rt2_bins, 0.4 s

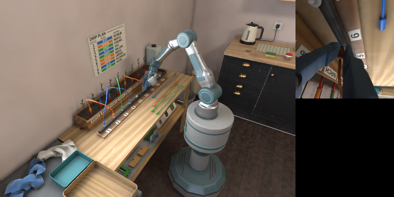R 557 -166 65, 32 30 -90, -62 79 4, 12. Base. Camera 170 1177 1001, 21 -78 -60, -97 -25 -1

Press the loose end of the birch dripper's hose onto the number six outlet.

0 128 128 121 128 128 128 255 128 128 128
